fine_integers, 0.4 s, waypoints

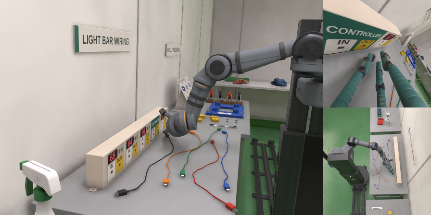R -118 -628 45, -80 -45 -39, -34 -20 92, 30. Base. Camera 1197 -297 442, -94 -27 -21, -28 96 4
-11795,-62775,4476,17646,-10224,-6793,2987,0,0,0

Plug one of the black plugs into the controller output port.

-12248,-63026,1883,17655,-10208,-6747,2989,-11,0,-2
